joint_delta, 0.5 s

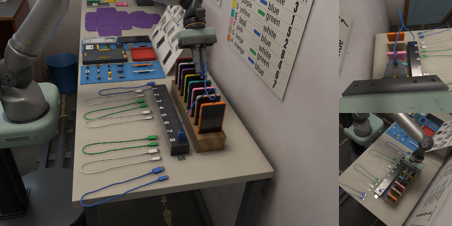R joints 12 32 6 72 -44 74 -87, 630 -227 196, 3 -63 -77, -100 -3 -2, 11. Torso joints 361. Base. Camera 338 -1004 621, 20 79 -59, 97 -22 4

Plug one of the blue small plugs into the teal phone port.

R496495498520494491514489 B500500500
